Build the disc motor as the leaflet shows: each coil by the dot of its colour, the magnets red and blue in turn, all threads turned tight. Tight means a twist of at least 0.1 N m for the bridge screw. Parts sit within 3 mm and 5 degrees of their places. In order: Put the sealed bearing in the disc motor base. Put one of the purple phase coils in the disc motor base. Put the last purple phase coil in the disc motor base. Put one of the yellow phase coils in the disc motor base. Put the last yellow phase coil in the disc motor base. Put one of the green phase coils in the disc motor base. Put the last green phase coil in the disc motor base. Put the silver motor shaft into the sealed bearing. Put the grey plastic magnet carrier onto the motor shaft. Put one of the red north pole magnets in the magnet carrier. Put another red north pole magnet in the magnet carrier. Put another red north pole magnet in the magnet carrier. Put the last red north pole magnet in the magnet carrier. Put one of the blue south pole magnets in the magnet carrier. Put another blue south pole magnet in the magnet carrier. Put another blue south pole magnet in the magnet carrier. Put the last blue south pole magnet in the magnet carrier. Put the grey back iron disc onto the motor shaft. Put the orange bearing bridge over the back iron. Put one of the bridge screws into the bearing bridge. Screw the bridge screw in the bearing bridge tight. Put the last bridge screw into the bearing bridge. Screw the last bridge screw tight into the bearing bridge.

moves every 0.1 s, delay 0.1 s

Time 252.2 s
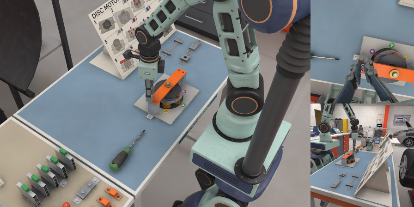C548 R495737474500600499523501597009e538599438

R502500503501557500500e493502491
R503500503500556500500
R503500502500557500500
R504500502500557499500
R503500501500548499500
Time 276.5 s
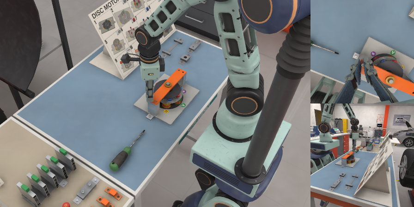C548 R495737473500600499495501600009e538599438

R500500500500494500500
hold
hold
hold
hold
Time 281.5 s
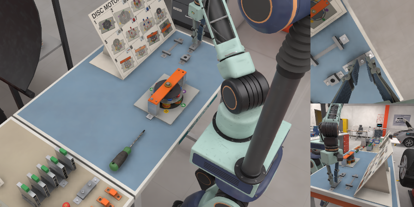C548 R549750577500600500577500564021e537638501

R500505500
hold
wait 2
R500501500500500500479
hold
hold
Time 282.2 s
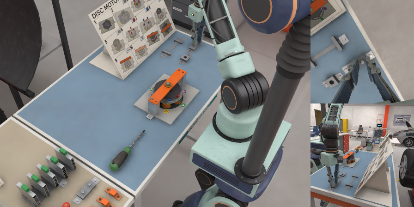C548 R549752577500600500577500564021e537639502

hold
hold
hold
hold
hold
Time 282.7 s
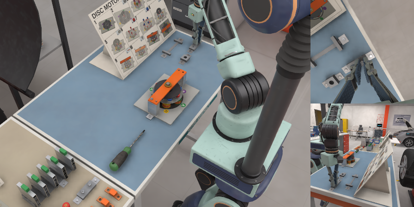C548 R549752577500600500577500564009e537639502

R500492500
R500484500e498493495
R500476499e498490492
R499471497500498500500e500486490
R497468490500490500500
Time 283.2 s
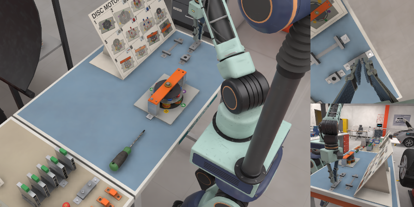C548 R549746577500600500577500564009e537636500

R495469481500481500500
R492475472499474500500
R489481467499470500500
R489487464499469500500
R488491461499469499500
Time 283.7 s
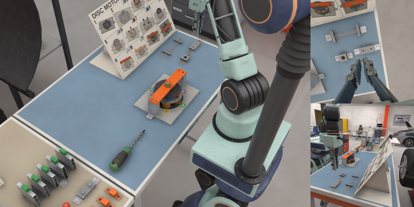C548 R545731566500600501548500588009e539621487

R488494459499468499500
R488496459499469500500
R487497458499468500500
R487498458499468500500
R487499459499469500500
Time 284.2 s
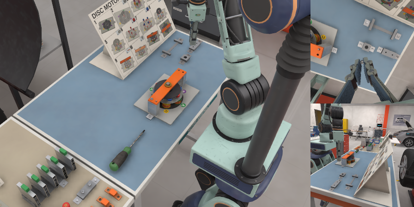C548 R538728543500600500489500599009e543608471

R487500459500469500500
R487501459500469500500
R488502460499470500500
R489503465499472500500
R491505470499476500500
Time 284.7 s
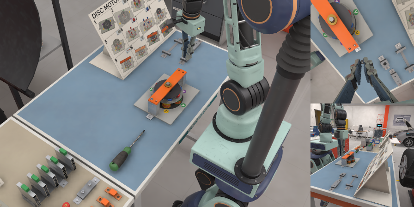C548 R531728521500600501435499576009e549600457

R494508480499485500500
R496511488499494500500
R498508495
hold
hold
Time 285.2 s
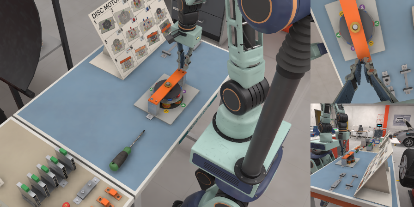C548 R528732511500600500418500558009e550599453

hold
hold
R500502500
R500504500
R500504501
R500504501
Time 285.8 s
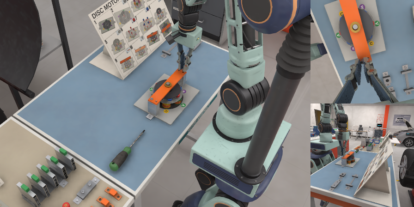C548 R528733511500600500418500558009e550599454

R500504500
R500504499
R500504500
R500504500
R500503500
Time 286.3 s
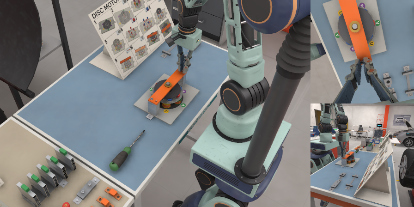C548 R528735511500600500418500558009e549600456

R500500500
hold
hold
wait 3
R500500500501524500500
R499500500500548500500
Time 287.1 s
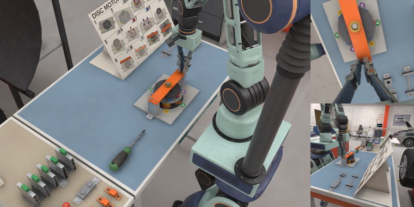C548 R528736511500600500422500562009e549600456

R499500500500556500500
R499500500500557500500
R499500500500557500500
R499500500500557500500
R499500500500557501500
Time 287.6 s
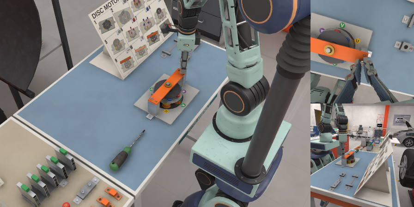C548 R528736510500600500517500599009e545600454

R499499501500557501500
R499499501500557500500
R499499501500557500500e487502495
R499499501500557500500
R499499501500553500500
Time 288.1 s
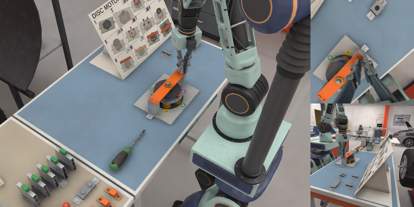C548 R528736510500600500595500531009e540601452

R500499501500533500500
R500499501501511500500
hold
hold
R500500500500500500500
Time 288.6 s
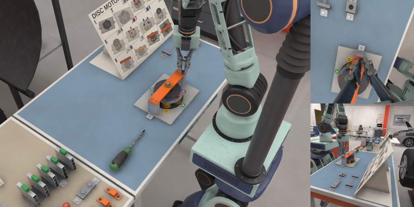C548 R528736510500600500600500491009e537602451

hold
hold
hold
R500500500500500500510
R500500500500500500508
hold
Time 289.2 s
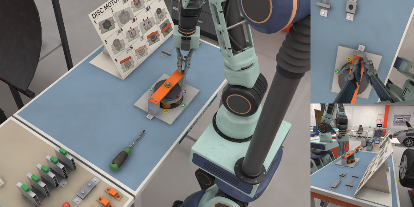C548 R528736510500600500600500490011e537602451

hold
R500501500500498500500
R500500498500480500500
R501499496500458500500
R503500496500446500500
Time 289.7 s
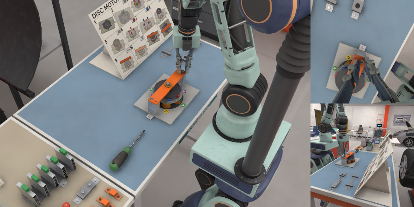C548 R528736510500600500599500512017e538601451

R504501498500443500500
R504501501500443500500
R503501503500443500500
R502502504500443500500
R501502504500443500500
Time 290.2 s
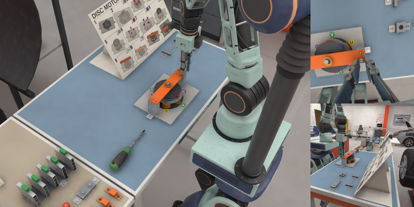C548 R530736510500600500536500593017e545600453

R500501503500443500500
R499501503500445500500
R499501502500463500500
R500500501500486500500
hold
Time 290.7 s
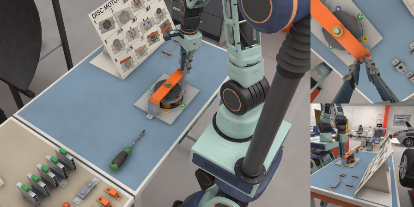C548 R530737512500600500452500588017e548600457

hold
R500500500500500500483
hold
hold
hold
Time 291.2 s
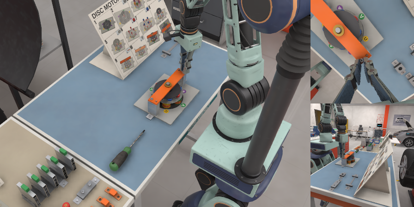C548 R530737511500600499451500587010e548600457

hold
hold
R500500500500509500500
R500501498500531500500
R500501497500550500500
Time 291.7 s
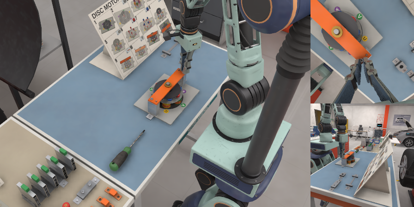C548 R530737511500600500462500592009e548600457

R500501497500556500500e489500493
R499501497500556500500
R498501497500557500500
R497501497500558500500
R497501498499557500500
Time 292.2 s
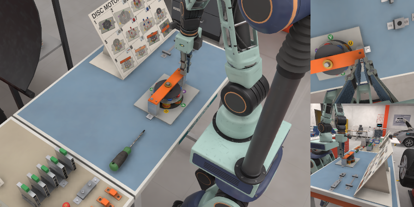C548 R530737509500600500562500578009e544600453

R496501498499557500500
R496501499500557500500
R497501500500548500500
R498501500500525500500
R499501500500508500500
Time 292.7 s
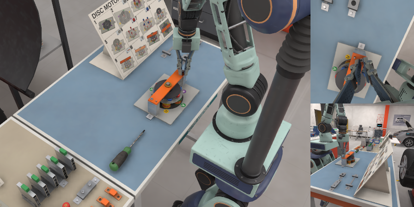C548 R528737509500600500600500493009e538601451

hold
hold
R500501500500499500510
R500501500500499500508
hold
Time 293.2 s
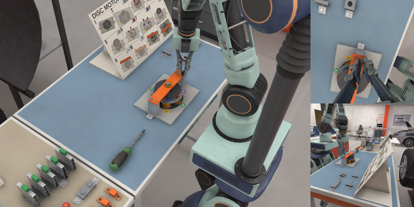C548 R528737509500600500600500491013e537601450

hold
R501501500500491500500
R502500500500469500500
R504500501500450500500
R504500502500443500500
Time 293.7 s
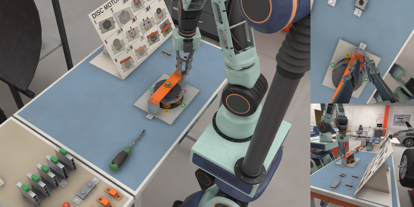C548 R528736509500600500598500522017e539601451

R503500502500443500500
R503500503500443500500
R503500503500443500500
R501500504500443500500
R500500504500444500500
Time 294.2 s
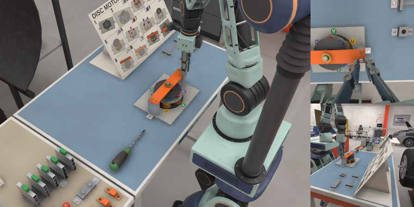C548 R530736510500600500526500597017e545600454

R500501503500443500500e503501504
R500501503500452500500
R499501501500474500500
hold
hold
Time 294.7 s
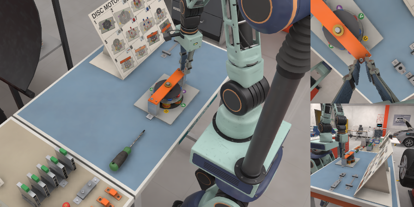C548 R530737512500600499451500587017e547601456

R499501500500500500483
hold
hold
hold
hold
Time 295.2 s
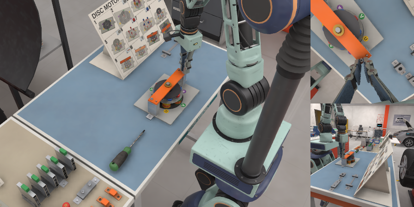C548 R530737512500600499451500587010e547601456

hold
R500500500500502500500
R500500499500520500500
R500500497500543500500
R500500496500554500500
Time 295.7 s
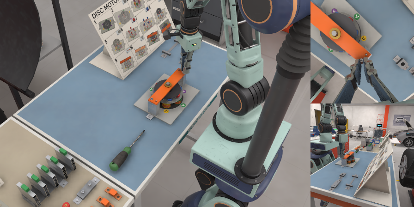C548 R530737511500600500471500596009e547601456

R499500496500557500500
R498500496500558500500
R498500497500557500500
R497500498500557500500
R496500498500557500500
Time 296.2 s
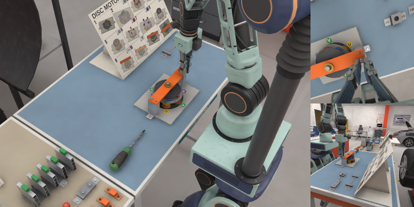C548 R530737509500600500571500571009e543601453

R496500499500557500500
R496500500500556500500e485503494
R497500500500538500500e488502495
R499500501501515500500
hold
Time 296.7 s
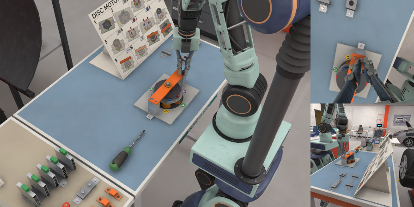C548 R528737508500600500600500491009e537602450

R500500501500500500500
hold
R500500501500500500510
R500500501500500500508
hold
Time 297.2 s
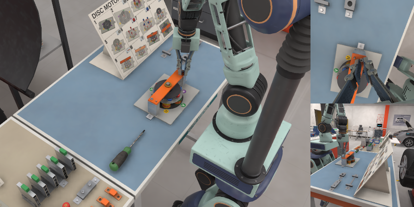C548 R528737509500600500600500490013e537602450

hold
R501501499500498500500
R502500499500480500500
R503500500500457500500
R504500501500445500500
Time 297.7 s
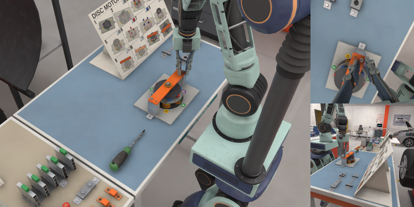C548 R528736509500600500599500512017e538601451

R503500502500444500500
R503500502500444500500
R502500503500443500500
R502500504500443500500
R501500504500444500500
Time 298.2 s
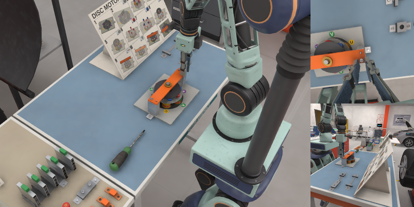C548 R530737510500600500536500593017e544600454

R500500504500443500500
R499500503500444500500
R500501502500463500500
R500500501500486500500
hold
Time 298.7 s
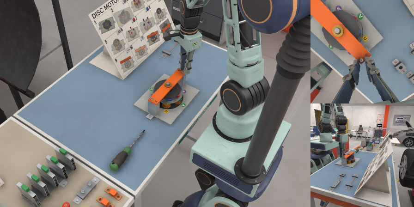C548 R530737512500600500451500587018e548600457

hold
R500500500500501500483
hold
hold
hold
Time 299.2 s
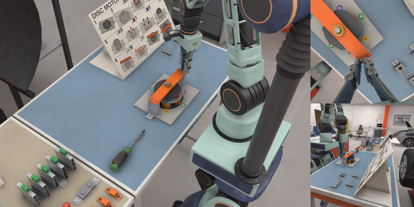C548 R530737512500600500451500587010e548600457

hold
hold
R500500500500501500500
R500500499500519500500
R501501497500542500500
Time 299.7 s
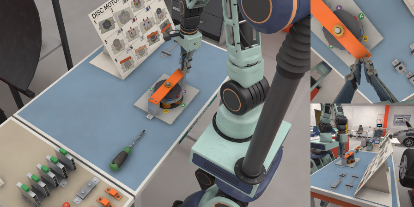C548 R530737511500600499455501589009e548600457

R500501496500555500500e490500493
R499501496500557500500
R498501496500557500500
R498501497500557500500
R497500497500556500500
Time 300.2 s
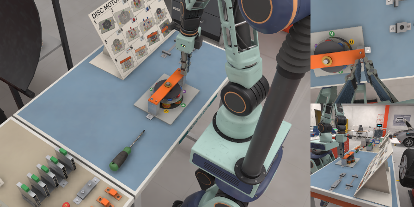C548 R530737509500600500554500584009e544600453

R497500498500557500500
R496500499500557501500
R496500500500555501500
R497500500500538501500
R499500500500515500500
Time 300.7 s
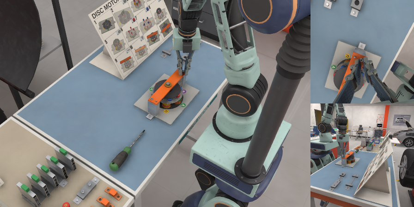C548 R528737508500600500600500497009e538601451

hold
hold
R500500500500500500510
R500500500500500500508
hold
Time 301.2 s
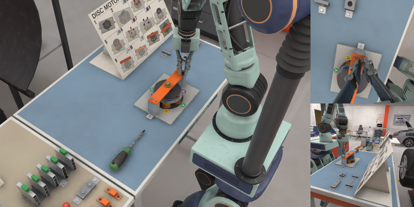C548 R528737508500600500600500490013e538601450

hold
R500501500500498500500
R501500500500480500500
R503500501500458500500
R504500501500446500500e509498504
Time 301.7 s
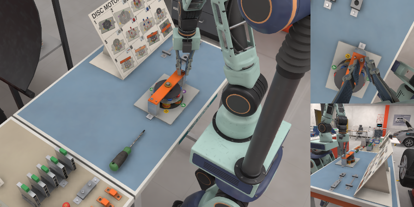C548 R528736509500600500599500512017e539601451

R504500502500444500500e508498504
R503500502500443500500
R503500503500442500500
R502500504500443500500
R501500504500444500500
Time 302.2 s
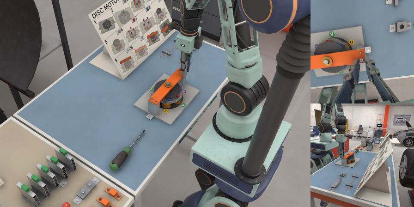C548 R530737510500600500536500593017e544600453

R500500503500443500500
R499500503500445500500
R499500503500463500500
R500501501500485500500
hold
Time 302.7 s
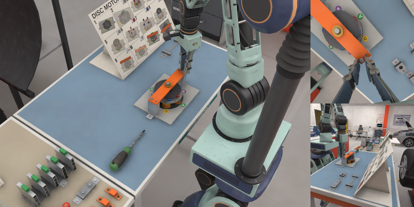C548 R530737512500600499452501588017e548600457

hold
R500500500500500500483
hold
hold
hold
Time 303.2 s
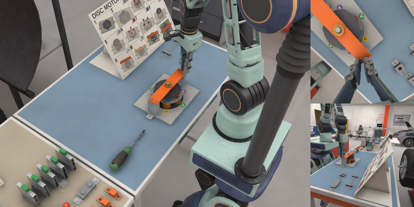C548 R530737512500600500451500587010e548600456

hold
hold
R500500500500502500500
R500500498500520500500
R501500497500542500500
